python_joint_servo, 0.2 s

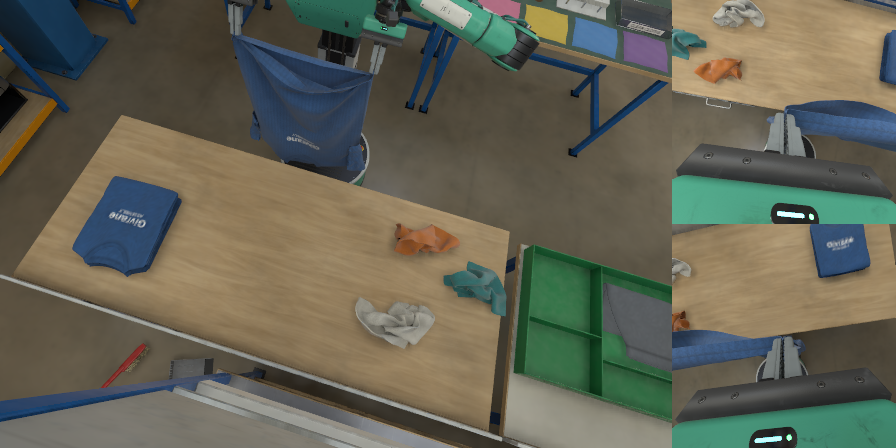R joints 106 50 -71 135 93 -102 84, 440 -188 1402, 44 1 -90, 0 -100 -1, 3. L joints 103 56 -67 136 93 -104 79, 439 223 1400, 44 1 -90, 1 -100 0, 3. Torso joints 851. Base. Camera 1220 276 2123, -38 -4 -93, -28 96 8
right.servo_j([1.844, 0.879, -1.231, 2.352, 1.631, -1.787, 1.461])
right.gripper.move(0.003)
left.servo_j([1.793, 0.974, -1.174, 2.373, 1.620, -1.810, 1.381])
left.gripper.move(0.003)
torso.move(0.851)
base.move(0.000, 0.000, 0.000)

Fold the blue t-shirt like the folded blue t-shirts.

right.servo_j([1.856, 0.876, -1.222, 2.341, 1.647, -1.797, 1.455])
right.gripper.move(0.006)
left.servo_j([1.810, 0.968, -1.166, 2.361, 1.638, -1.821, 1.379])
left.gripper.move(0.005)
torso.move(0.834)
